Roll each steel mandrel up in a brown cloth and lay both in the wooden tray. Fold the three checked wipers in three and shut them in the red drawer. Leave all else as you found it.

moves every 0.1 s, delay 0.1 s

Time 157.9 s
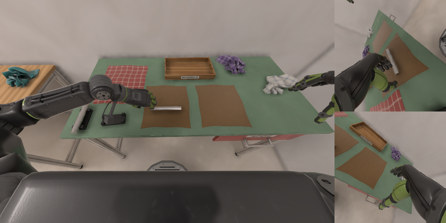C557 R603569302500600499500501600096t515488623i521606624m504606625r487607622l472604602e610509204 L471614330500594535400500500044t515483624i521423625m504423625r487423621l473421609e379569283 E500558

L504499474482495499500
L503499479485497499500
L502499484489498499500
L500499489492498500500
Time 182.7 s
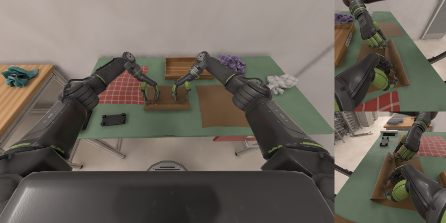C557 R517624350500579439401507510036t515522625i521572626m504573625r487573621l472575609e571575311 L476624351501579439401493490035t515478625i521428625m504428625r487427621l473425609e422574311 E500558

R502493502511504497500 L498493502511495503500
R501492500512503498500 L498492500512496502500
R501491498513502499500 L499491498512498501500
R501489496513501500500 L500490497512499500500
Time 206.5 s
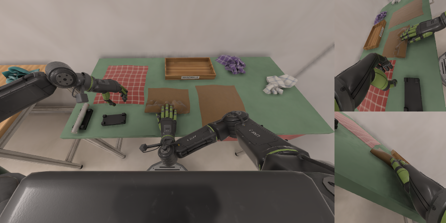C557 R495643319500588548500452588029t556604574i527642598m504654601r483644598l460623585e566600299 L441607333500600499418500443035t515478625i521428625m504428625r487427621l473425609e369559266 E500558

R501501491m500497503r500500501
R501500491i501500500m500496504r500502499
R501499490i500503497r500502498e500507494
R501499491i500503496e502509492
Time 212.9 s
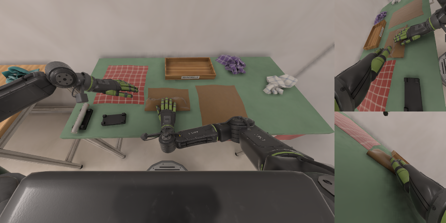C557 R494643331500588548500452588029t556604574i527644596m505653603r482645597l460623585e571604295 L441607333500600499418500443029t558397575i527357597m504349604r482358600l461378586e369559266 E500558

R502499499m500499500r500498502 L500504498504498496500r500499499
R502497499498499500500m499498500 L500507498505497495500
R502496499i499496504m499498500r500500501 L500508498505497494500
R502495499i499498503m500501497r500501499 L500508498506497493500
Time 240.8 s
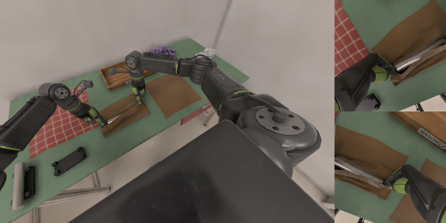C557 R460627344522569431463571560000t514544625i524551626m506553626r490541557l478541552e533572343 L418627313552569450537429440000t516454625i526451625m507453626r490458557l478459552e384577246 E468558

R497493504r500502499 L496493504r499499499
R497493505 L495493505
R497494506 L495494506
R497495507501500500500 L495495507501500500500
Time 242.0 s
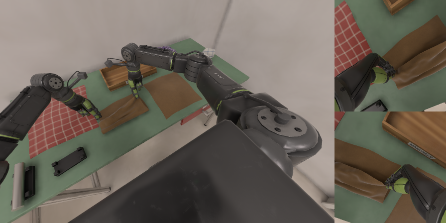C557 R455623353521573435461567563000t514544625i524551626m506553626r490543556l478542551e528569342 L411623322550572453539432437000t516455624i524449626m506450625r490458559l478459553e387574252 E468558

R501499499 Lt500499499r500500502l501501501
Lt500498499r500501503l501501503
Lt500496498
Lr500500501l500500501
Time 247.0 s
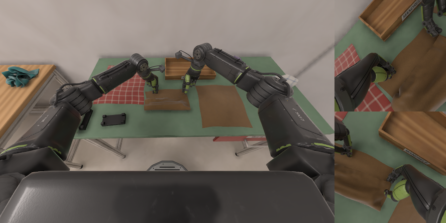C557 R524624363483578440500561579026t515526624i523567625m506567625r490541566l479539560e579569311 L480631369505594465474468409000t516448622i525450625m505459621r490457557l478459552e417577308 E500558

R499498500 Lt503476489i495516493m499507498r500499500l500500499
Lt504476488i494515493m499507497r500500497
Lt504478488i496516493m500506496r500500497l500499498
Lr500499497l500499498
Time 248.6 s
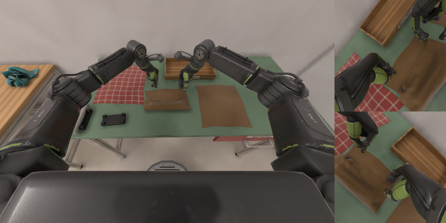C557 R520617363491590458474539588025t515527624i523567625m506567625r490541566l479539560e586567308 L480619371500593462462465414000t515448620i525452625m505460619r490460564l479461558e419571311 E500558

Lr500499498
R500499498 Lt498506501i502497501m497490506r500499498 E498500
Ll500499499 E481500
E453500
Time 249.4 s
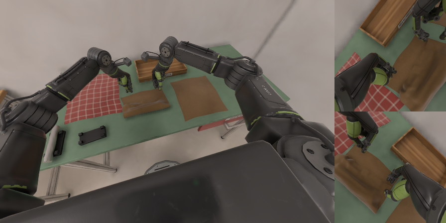C557 R478617363505590457448539576025t515527624i523567625m506567625r490541566l479539560e559567332 L438620358512592464491465407000t515450618i527450626m503454624r490458561l478460555e399571283 E482558

hold
Li499500500m500499500
Lt498502501i498501499
Lt498501501
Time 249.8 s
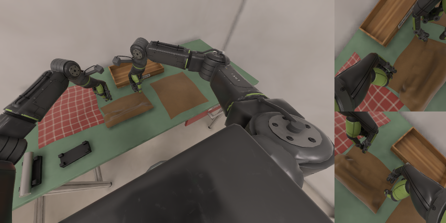C557 R457617358512590458436539566025t515527624i523567625m506567625r490541566l479539560e541567341 L418620347518593467507465407000t514453619i527449626m502451625r490458561l478460555e392571265 E472558

Li498501500
hold
Rt500497500i501503500m500503500 Lt498500500i499501499m500501499
R500499498t500485500i501515500m500515500 L501498497t498506502i500497501m500498500
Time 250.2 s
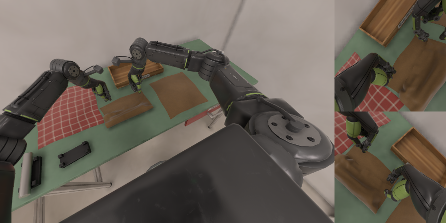C557 R457617358512590458436539566025t515527624i523567625m506567625r490541566l479539560e541567341 L418620347518593467507465407000t513453619i526449626m502450625r490458561l478460555e392571265 E472558

R500499496500499501500t500483500i500517500m500517500 L503497494t498521504i503482504m501483502r500500502l501501502
R501499494m500512500 L504497491t498532503i501469502m499471503r500500503l501501504
R501499493501499501500 L504497490501499499500t500532501i499475500m501475500r500500502l500501504
R501499493501499501500 L504497490i499482497m501484498r500500502l500500502
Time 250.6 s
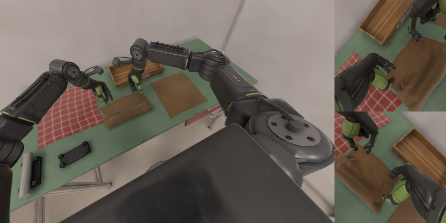C557 R457617356512590459435539565058t515511624i524584625m506584625r490541566l479539560e542567341 L419619344518593467507465407033t511477623i527428629m501428628r490458563l479461558e391571264 E472558

R500499493500499501500 L504497490t502510500i498491498m502491498l500500501
R500499493500499501500 L504497490500500499500m503495499
R501499493500499501500 L505497490501500498500t501501501r500501501
R502499493500499501500 L505498489t501500501
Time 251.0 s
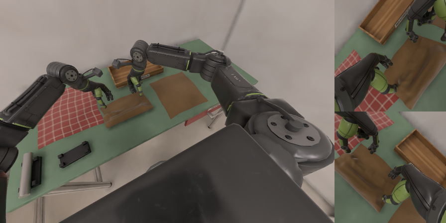C557 R457617354511591459433537564060t515510624i523584625m506584625r490541566l479539560e543568341 L421618341519593468508466406060t513491623i525416626m504417625r490458564l479461559e388572260 E472558

R501499492501498501500 L505498489500499499500r500501501
R501499492501498501500 L505497489500499499500t501499500i500500499
R501499492500499501500 L505497489501499498500
R501499492500499502500 L504498490t501499500m501500500
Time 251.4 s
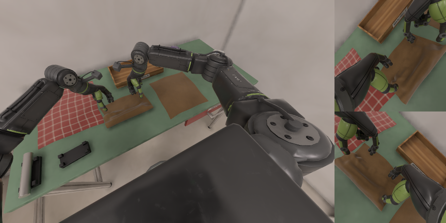C557 R457617351511591460431536563060t515510624i523584625m506584625r490541566l479539560e545568341 L423618337522593469508467406060t514491624i524416626m505416625r490460566l479461559e386573257 E472558

R502499492501498502500 L505499490
R503499492 L505499490500500499500
R502499492500499501500 L505499490501499498500
R502500492500498501500 L504498490
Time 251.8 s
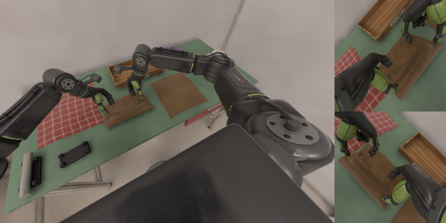C557 R458617348510592461429534562060t515510624i523584625m506584625r490541566l479539560e547569341 L425617333524592470508467406059t515490624i524416625m506416625r490460566l479461559e384574254 E472558

R502500493500498501500 L504498491e496498494
R503500493500498502500 L504499492500500499500
R503500493 L504499492501499498500
R503500493501499501500 L504500492
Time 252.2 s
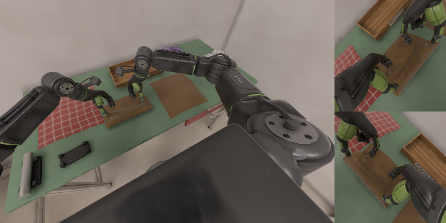C557 R459618345509592461426532560060t515510624i523584625m506584625r490541566l479539560e549570341 L427617329526592471508468406059t515490624i524416625m506416625r490460566l479461559e382574251 E472558

R503501493 L504501492
R503503494 L504503493
R503505495 L503504494
R503506494 L503506494
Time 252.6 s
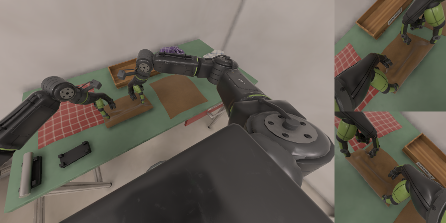C557 R459618343508592462426531560060t515510624i523584625m506584625r490541566l479539560e551571340 L428618326527592472509469405059t515490624i524416625m506416625r490460566l479461559e381575248 E472558

R503507494 L503507494
R503507495 L503508495
R503507496 L503507496
R503507496 L502507496
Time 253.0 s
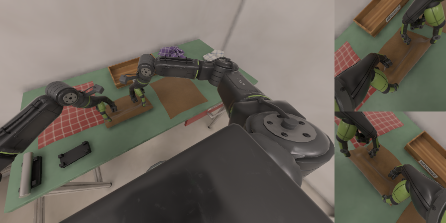C557 R461622341508592462426531560060t515510624i523584625m506584625r490541566l479539560e552573340 L429622324527592472509469405059t515490624i524416625m506416625r490460566l479461559e381577247 E472558

R503507496 L502506496
R502504496 L502504497
hold
R500499499
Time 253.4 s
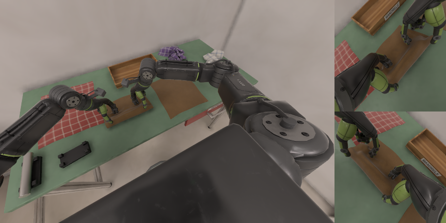C557 R461625340508592462426531559060t515510624i523584625m506584625r490541566l479539560e553574339 L430625323527592472509469405059t515490624i524416625m506416625r490460566l479461559e381579246 E472558

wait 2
R502498497 L502498497
R503498494 L503498494
R504498493 L503499493
R504499493 L503499493
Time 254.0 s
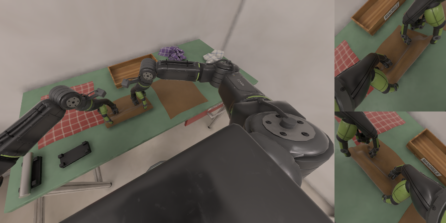C557 R462624339508592462426531559060t515510624i523584625m506584625r490541566l479539560e553574339 L430624322527592472509469405059t515490624i524416625m506416625r490460566l479461559e381579245 E472558

R504499493 L504499493
R504499493 L504499493
R504499493 L504499493
R504500493 L504499493i499500500
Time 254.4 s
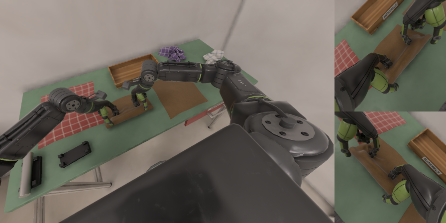C557 R463624336508592462426531559060t515510624i523584625m506584625r490541566l479539560e555574339 L432624319527592472509469405059t515490624i524415625m506416625r490460566l479461559e380579244 E472558

R503499493 L504499493
R503499493 L504499492i499501500
R504499493e502496501 L504499492
R504499493e503496501 L504500493
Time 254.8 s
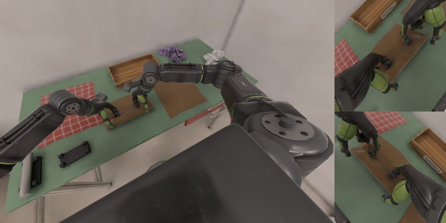C557 R464624334508592462426531560060t515510624i523584625m506584625r490541566l479539560e556575338 L433624317527592472509469405060t515490624i523415625m506416625r490460566l479461559e380579242 E472558

R504498494e502499500 L504499494
R503499493 L503499494i501500500
R502499496 L502499496
hold
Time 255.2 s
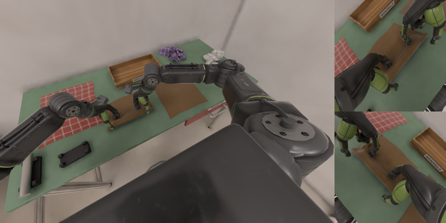C557 R466624331508592462426531560060t515510624i523584625m506584625r490541566l479539560e558574339 L434624315527592472509469405059t515490624i523416625m506416625r490460566l479461559e379579241 E472558

L501499499
hold
L500498499
R500494500503499501500 L500494500503501502500
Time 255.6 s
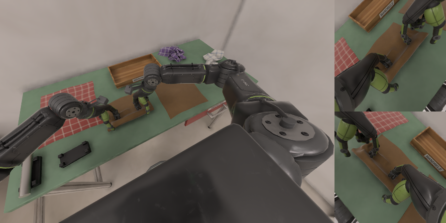C557 R466624331508592462426531560060t515510624i523584625m506584625r490541566l479539560e558574339 L434624314527592472509469405059t515490624i524416625m506416625r490460566l479461559e379579241 E472558

R499488501507498503500 L499489502506502505500
R499485501510498504500 L499487502509503506500
R500486501511497504500 L499487500510503507500
R501488500512497504500 L500489499510503508500
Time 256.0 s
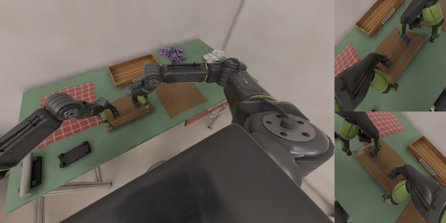C557 R466620332505596473423521560060t515510624i523584625m506584625r490541566l479539560e559572339 L434620315520596481507479403059t515490624i524416625m506416625r490460566l479461559e378578240 E472558

R501491498513497504500 L501491498510503508500
R502493497514497504500 L501493497511503508500e497497494
R502494496513497504500 L502494496511503509500
R503495495513497504500 L502494495510503509500
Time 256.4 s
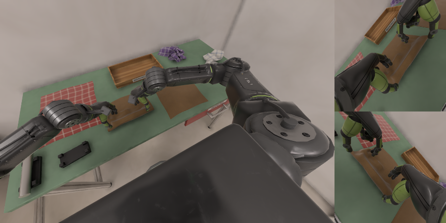C557 R466616332500600492419505559060t515510624i523584625m506584625r490541566l479539560e561572339 L433617315507600496505496400059t515490624i524416625m506416625r490460566l479461559e377577238 E472558

R503496495512498504500 L503496495509503508500
R503497495510498503500 L503498495508502507500
R503499495508498502500 L502499495507502506500
R502499497505499502500 L501499496
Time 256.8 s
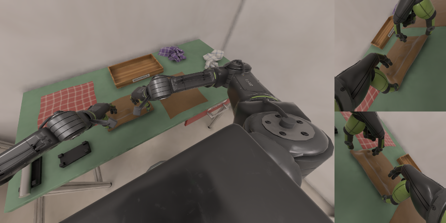C557 R466615331495600507418492556060t515510624i523584625m506584625r490541566l479539560e563573338 L434616314496600508501508400059t515490624i524416625m506416625r490460566l479461559e377578236 E472558

L501499498502500501500
hold
hold
hold
hold
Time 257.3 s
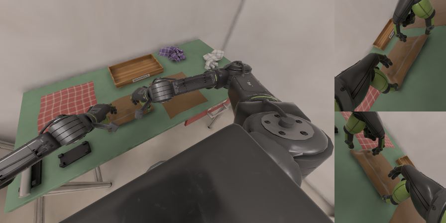C557 R467615331493599512417488555060t515510624i523584625m506584625r490541566l479539560e563574337 L434616314493599512500512401059t515490624i524416625m506416625r490460566l479461559e377579235 E472558

Lt505498501i500496500m500499500
Lt531481499i501484498m500488502r500501505l500500501
Lt551458486i502463490m500464498r498491535l499500516
Lt548437468i502455480m499450490r493449554l492479540
Lt517430456i501465479m498454482r493405530l483435535
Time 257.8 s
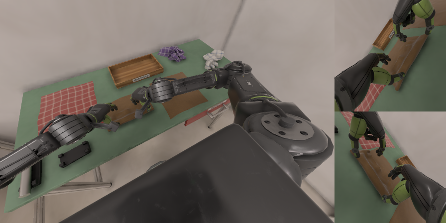C557 R467615331493599511417488555060t515510624i523584625m506584625r490541566l479539560e563574337 L434616314494599512500512401059t559462618i526387620m506390626r489458591l478462571e377579235 E472558

Lt487445463i500480484m498473484r495413498l480421507
Lt481471481i500489489l488446489
Lm500491491l498480488
Lt495497499r499492492l501493493
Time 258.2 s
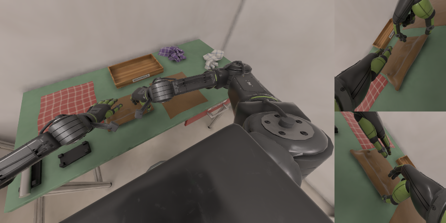C557 R467615331493599511417488555060t515510624i523584625m506584625r490541566l479539560e563574337 L434616314494599512500512401027t559398575i526358598m504353608r483363605l459383591e377579235 E472558

Rt505502501i500503500m500501500 Lr499493493
Rt531519499i501516498m500511501r499499505l500500501
Rt551543486i502540488m500534499r498509534l500500514
Rt548563468i503548477m499552488r493551553l493523540 Ll500499499
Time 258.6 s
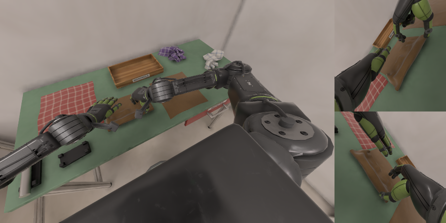C557 R467615331493599511417488555059t536520625i524596624m506592627r490539570l479538561e563574337 L434616314494599512500512401029t556396575i526356596m505347602r482355597l460378586e377579235 E472558

Rt516569456i502537476m498551478r493594530l482565536
Rt488555462i501518485m498532479r495586499l481576511
Rt482530479i500508492m499513489r499547482l488557485
Rt492509494m500505495l498521487
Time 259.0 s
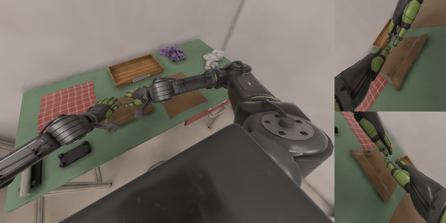C557 R467615331493599511417488555036t569593581i527640600m505648607r483625613l462597602e563574337 L434616313494599512500512401029t556396575i526356596m505347602r482355597l460377585e377579235 E472558

Rt494502500r499508492l500508493
R501503498501500501500t497501500r499507493l500504496 L501502499501500500500
R502509498502499503500m500501499 L501508498504501499500
R502514498503499506500 L501513497507501499500
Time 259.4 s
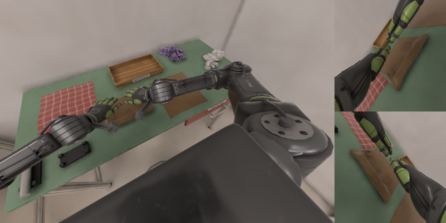C557 R467616331492599512417486555030t556604574i527643597m505653603r482644598l460622586e564574337 L434617314494599513500514401029t556396575i526356596m505347602r482355597l460377585e377579234 E472558

R502516497504499508500 L501515496508501499500
R503518497504499509500 L502517495509501498500
R503520497504499509500e516515487 L502519496510502498500
R503522497504499510500e516514486 L501521496511502498500
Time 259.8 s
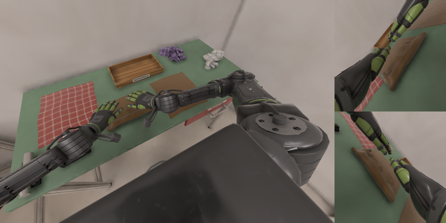C557 R467623330482597517419476553030t556604574i527643597m504654602r482645597l460623585e570580333 L434623313496597524499524403029t556396575i526356596m505347602r482355597l460377585e377584226 E472558

R503522498504498510500 L501522496511501498500
R503522497504498510500 L501522496511501498500
R503521497505499510500 L502520496511502498500
R502520497504499508500 L501520496508502499500
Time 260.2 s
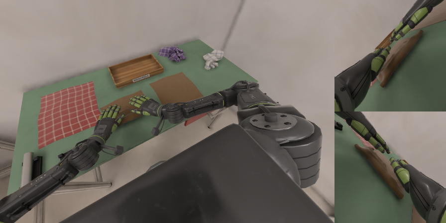C557 R468634329466591522423459549030t556604574i527643597m504654602r482645597l460623585e577587326 L435633312500591541498541409029t556396575i526356596m505347602r482355597l460377585e379591216 E472558

R502519497502499504500 L501519497504501500500e506509491
R501516498 L501517498e504507497
R501514499 L501515498e504506498
R501510499 L501511498
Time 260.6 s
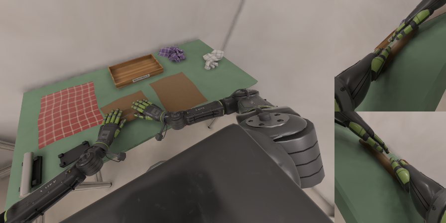C557 R468642329461589524425454547030t556604574i527643597m504654602r482645597l460623585e579593321 L435641312501589546497546411029t556396575i526356596m505347602r482355597l460377585e382595211 E472558

hold
hold
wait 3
R500499500
hold
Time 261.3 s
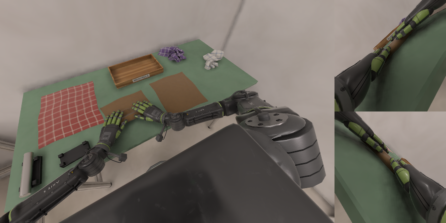C557 R468644329461589524425454547030t556604574i527643597m504654602r482645597l460623585e579594320 L435644311502589546497546411029t556396575i526356596m505347602r482355597l460377585e383596211 E472558

R500499500
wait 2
R500500499 L500501499
R500501499 L500502500
R501501499
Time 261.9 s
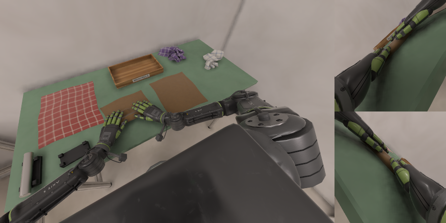C557 R468644329461589524425454547030t556604574i527643597m504654602r482645597l460623585e579594320 L435644311501589546497546411029t556396575i526356596m505347602r482355597l460377585e383596211 E472558

hold
hold
hold
R500500499 L500501499
R500501499 L500502499t500500499
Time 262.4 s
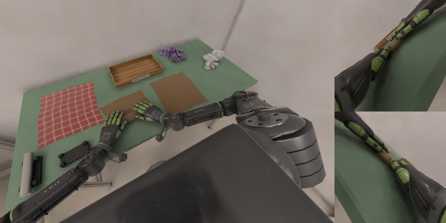C557 R468644329461589524425454547030t556604574i527643597m504654602r482645597l460623585e579594320 L435644312502589546497546411029t556396575i526356596m505347602r482355597l460377585e383597211 E472558

R500501499
Li501501502
hold
Rt499500500 L501501499500500500500t500500501i501503503
